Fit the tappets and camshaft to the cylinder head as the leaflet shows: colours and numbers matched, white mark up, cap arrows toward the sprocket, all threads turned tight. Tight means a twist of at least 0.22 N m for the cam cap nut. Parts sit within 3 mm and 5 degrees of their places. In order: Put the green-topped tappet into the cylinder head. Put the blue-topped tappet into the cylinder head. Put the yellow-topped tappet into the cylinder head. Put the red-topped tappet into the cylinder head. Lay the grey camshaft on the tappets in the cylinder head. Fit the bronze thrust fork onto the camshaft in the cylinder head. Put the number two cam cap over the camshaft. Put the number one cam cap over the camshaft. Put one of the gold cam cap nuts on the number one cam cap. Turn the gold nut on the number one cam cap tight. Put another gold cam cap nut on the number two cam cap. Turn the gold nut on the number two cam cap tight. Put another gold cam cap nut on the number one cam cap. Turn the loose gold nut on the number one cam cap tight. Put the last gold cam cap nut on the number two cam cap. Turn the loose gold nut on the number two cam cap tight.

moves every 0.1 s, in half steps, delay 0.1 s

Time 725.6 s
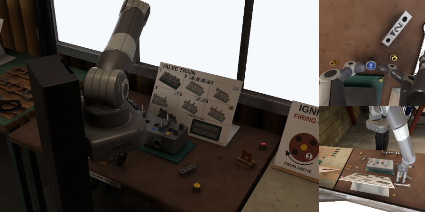C531 R446765667500600500552500586024t500474658i530625657m500521660r470624657e475617614

Rt500498500m500495500
Rt500500499i500499501m500498499r500499501
Rt500502498i500495504m500496497r500495504
R500498500i500493506r500493506
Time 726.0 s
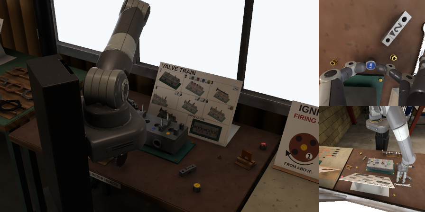C531 R446765667500600500552500586022t500473658i530623658m500519660r470623658e475617614

R500482500t500505499i500493506m500496499r500493506
R499460497i500493505m500495499r500493505e513472487
R504434491t500505498i500492506m500494498r500492506
R511418481t500505498i500492505m500492497r500492505
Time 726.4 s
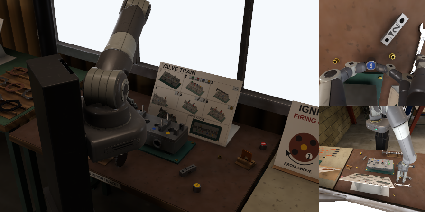C531 R446760666500600500552500586022t500475658i530615664m500520660r470615664e477611612

R515412464t500506498i500492505m500491496r500492505
R520414449i500492505r500492505
R527422436t500506497i500492505r500492505
R532430428i500492505r500492505
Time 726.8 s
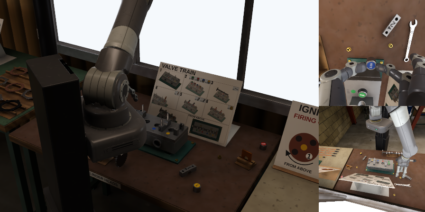C531 R450741658500600501552499586021t500475659i530606670m500519661r470606670e481593600

R536434423i500491504r500491504
R539436425
R553440429i500495502r500495502
R564446437
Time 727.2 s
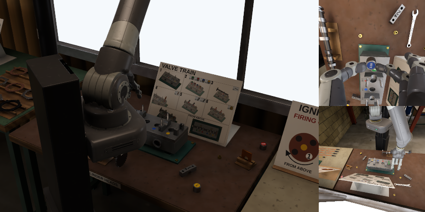C531 R458726641500600501552499586021t500475659i530596675m500520661r470596675e485577584

R581462456e546470437
R595480475
R602504482
R599522483
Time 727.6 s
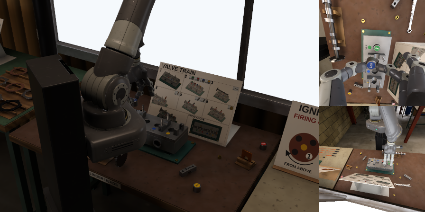C531 R480720632500600500552500586021t500475659i530595676m500520661r470595676e495573573

R583538477
R565544472
R547542474
R532536478
